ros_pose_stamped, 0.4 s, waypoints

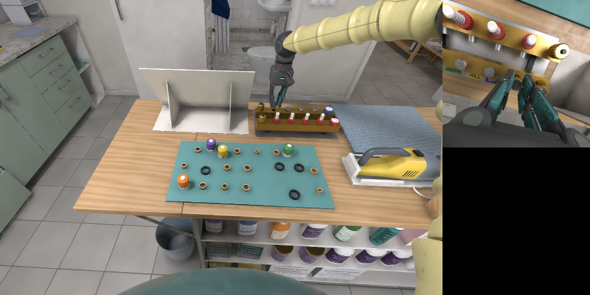R 903 -268 104, 0 0 -100, 8 100 0, 19. Base. Camera 131 -4 622, 70 -3 -72, -4 -100 0
pose: {position: {x: 0.9035, y: -0.2677, z: 0.1045}, orientation: {x: -0.042, y: -0.999, z: 0.001, w: 0.000}}
gripper: {position: 0.0190}
base: {forward: 0.0000, left: 0.0000, turn_left: 0.000}

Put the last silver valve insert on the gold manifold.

pose: {position: {x: 0.9032, y: -0.2678, z: 0.0927}, orientation: {x: -0.042, y: -0.999, z: 0.000, w: -0.001}}
gripper: {position: 0.0003}
